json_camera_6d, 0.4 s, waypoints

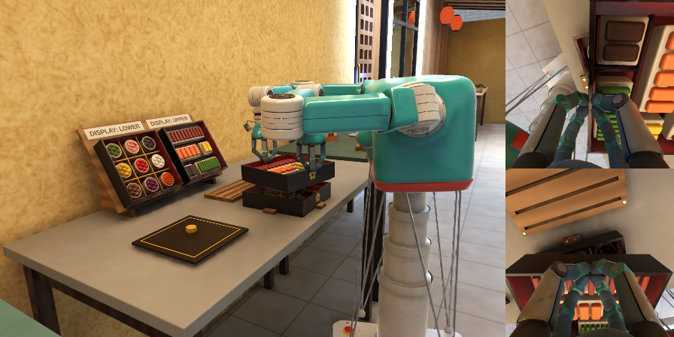R 45 -33 1286, 9 97 24, 99 -6 -10, 4, tips 0 -8 122, 9 0 122, 0 9 122, -9 0 122. L 179 -3 1126, 7 97 24, -99 5 9, 4, tips 0 9 122, 8 0 122, 0 -8 123, -10 0 122. Base. Camera 1188, -4 -97 -24
{"right": {"position": [0.045, -0.033, 1.286], "rotation": [0.078, -0.251, 0.965, 0.993, -0.064, -0.097], "gripper": 0.004, "thumb": [0.000, -0.008, 0.122], "index": [0.009, 0.000, 0.122], "middle": [0.000, 0.009, 0.122], "ring": [-0.009, 0.000, 0.122]}, "left": {"position": [0.179, -0.003, 1.126], "rotation": [-0.072, 0.246, -0.966, -0.995, 0.053, 0.088], "gripper": 0.004, "thumb": [0.000, 0.009, 0.122], "index": [0.008, 0.000, 0.122], "middle": [0.000, -0.008, 0.123], "ring": [-0.010, 0.000, 0.122]}, "base": [0.000, 0.000, 0.000]}

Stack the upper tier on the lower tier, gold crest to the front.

{"right": {"position": [0.028, -0.029, 1.259], "rotation": [-0.173, -0.239, 0.955, 0.983, -0.099, 0.153], "gripper": 0.000, "thumb": [0.000, 0.010, 0.108], "index": [-0.020, 0.001, 0.097], "middle": [0.000, -0.021, 0.099], "ring": [0.019, 0.001, 0.100]}, "left": {"position": [0.202, -0.006, 1.136], "rotation": [0.179, 0.220, -0.959, -0.982, 0.099, -0.161], "gripper": 0.000, "thumb": [-0.001, -0.011, 0.108], "index": [-0.020, 0.001, 0.099], "middle": [-0.003, 0.021, 0.100], "ring": [0.021, 0.001, 0.097]}, "base": [0.000, 0.000, 0.000]}
